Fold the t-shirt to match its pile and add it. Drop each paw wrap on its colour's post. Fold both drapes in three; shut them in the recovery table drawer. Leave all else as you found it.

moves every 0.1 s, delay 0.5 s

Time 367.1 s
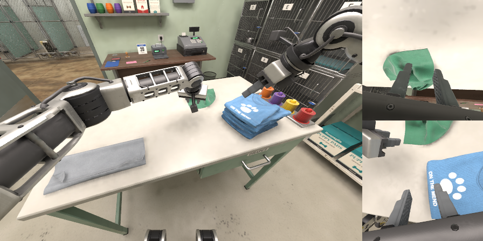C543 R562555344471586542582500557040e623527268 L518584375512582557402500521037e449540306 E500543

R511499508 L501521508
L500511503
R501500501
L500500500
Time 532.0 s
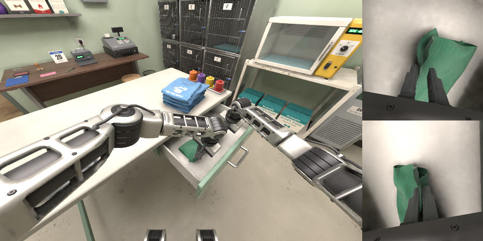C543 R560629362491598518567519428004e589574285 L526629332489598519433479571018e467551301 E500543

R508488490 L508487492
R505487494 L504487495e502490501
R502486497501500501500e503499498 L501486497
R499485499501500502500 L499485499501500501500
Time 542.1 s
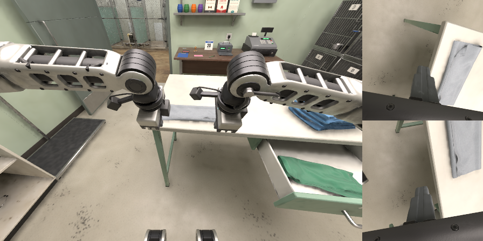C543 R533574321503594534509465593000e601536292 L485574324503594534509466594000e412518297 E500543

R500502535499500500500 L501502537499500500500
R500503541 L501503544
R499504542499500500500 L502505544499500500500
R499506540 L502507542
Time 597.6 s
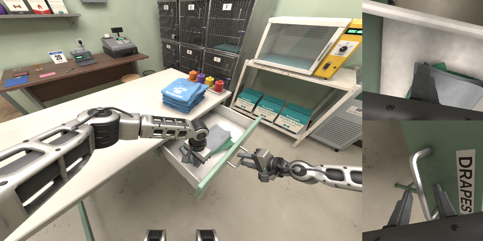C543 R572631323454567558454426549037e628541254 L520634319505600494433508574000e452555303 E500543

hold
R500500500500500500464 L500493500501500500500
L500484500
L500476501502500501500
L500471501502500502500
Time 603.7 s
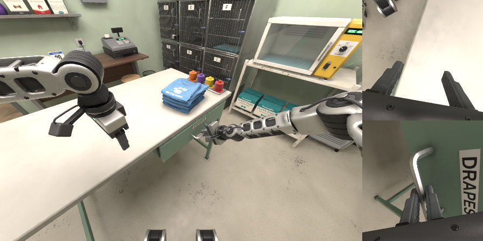C543 R533632365454567558454426549012e591542298 L452577310492599507423490562070e390523280 E500543

hold
hold
L500502501
hold
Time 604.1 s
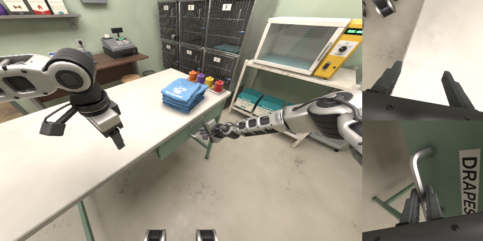C543 R530632368454567558454426549012e588543299 L450576310492599507422490561070e388523278 E500543

hold
hold
R498502503500500500524
R500502501
R502503499 L499500501
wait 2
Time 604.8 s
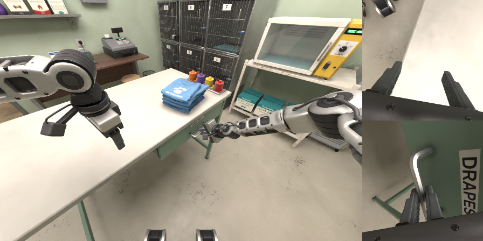C543 R530632368454567558454426549012e588542299 L450576310492599507422490561070e388523278 E500543

hold
hold
hold
hold
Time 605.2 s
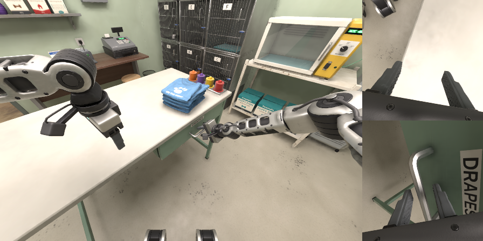C543 R530632368454567558454426549036e588543299 L450576310492599507422490561070e388523277 E500543

R504494495500500500506
R507487491
R511481486
R514480483
R516481481501500500500
R517485479
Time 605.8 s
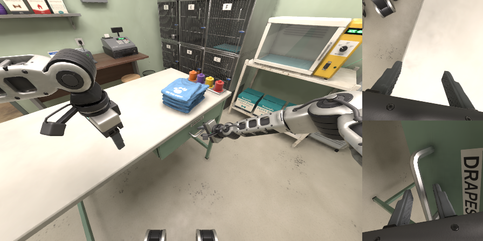C543 R531632367454567558454426549038e588543299 L450576310492599507422490561070e388523277 E500543

R518488478501499501500
R519489478501499502500
R520490478502500502500
R521491477502500502500
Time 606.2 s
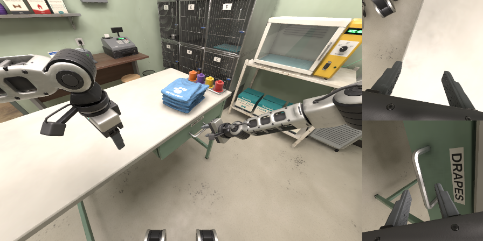C543 R536624361454567559454426549042e594534297 L450576310492599507422490561070e388523277 E500543

R522493476
R522495476501500501500
R517497481502500501500
R512499487501500501500
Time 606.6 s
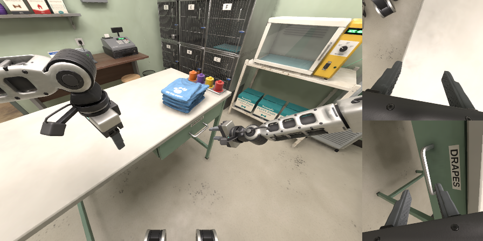C543 R544619351453565560455424547042e605528289 L450576310492599506422490561070e388523277 E500543

R506500493
R502500498
hold
hold
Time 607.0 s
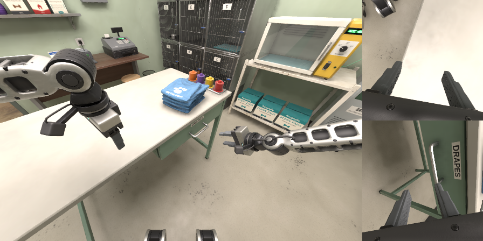C543 R553616341452562561457422545042e616528278 L450576310492599506422490561070e388523277 E500543

hold
hold
hold
hold
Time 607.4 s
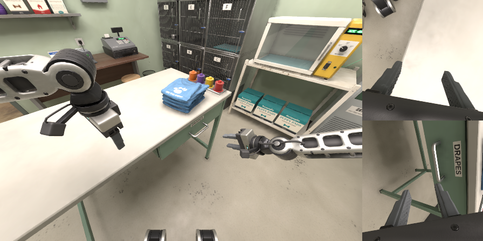C543 R556616338451562562457421545042e620529272 L450576310492599507422490561070e388523277 E500543

hold
hold
hold
hold
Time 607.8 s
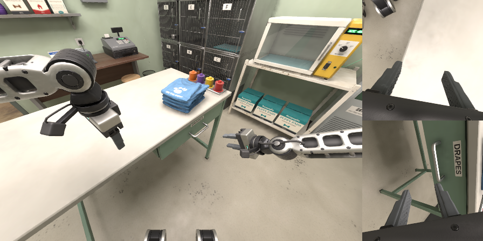C543 R556616338451562562457421545042e620529272 L450576310492599507422490561070e388523277 E500543

hold
hold
hold
hold
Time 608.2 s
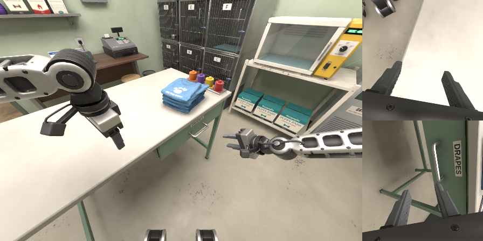C543 R556616338451562562457422545042e620529272 L450576310492599507422490561070e388523277 E500543

done
